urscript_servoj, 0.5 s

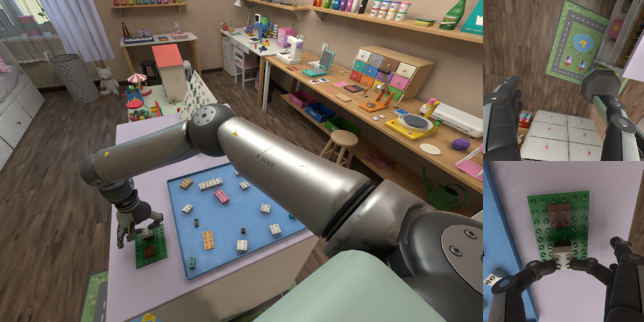R joints 92 -7 -116 63 -66 14 81, 566 63 46, 1 1 -100, 15 99 1, 17, tips 0 -19 129, 23 78 145, 0 16 131, -23 82 144. L joints -7 139 -13 100 -57 44 -159, 420 557 331, 0 0 -100, 0 -100 0, 126, tips 0 76 145, 23 -74 147, 0 -74 147, -23 -74 147. Torso joints 722. Base. Head -32 43. Camera 124 -40 674, 62 -38 -69, -52 -85 0
servoj([1.6093, -0.1226, -2.0331, 1.1004, -1.1482, 0.2361, 1.4218]) # right
rq_move(220) # right
set_thumb([0.000, -0.019, 0.129]) # right
set_index([0.023, 0.078, 0.145]) # right
set_middle([0.000, 0.016, 0.131]) # right
set_ring([-0.023, 0.082, 0.144]) # right
servoj([-0.1245, 2.4262, -0.2204, 1.7414, -1.0034, 0.7657, -2.7811]) # left
rq_move(0) # left
set_thumb([0.000, 0.076, 0.145]) # left
set_index([0.023, -0.074, 0.147]) # left
set_middle([0.000, -0.074, 0.147]) # left
set_ring([-0.023, -0.074, 0.147]) # left
set_torso([0.722])
set_base([0.000, 0.000, 0.0000])
set_head([-0.5500, 0.7587])

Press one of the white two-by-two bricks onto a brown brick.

servoj([1.6065, -0.1238, -2.0334, 1.0960, -1.1507, 0.2373, 1.4172]) # right
rq_move(250) # right
set_thumb([0.000, -0.017, 0.127]) # right
set_middle([0.000, 0.013, 0.129]) # right
servoj([-0.1273, 2.4274, -0.2187, 1.7385, -1.0035, 0.7679, -2.7815]) # left
set_base([0.000, 0.000, -0.0003])
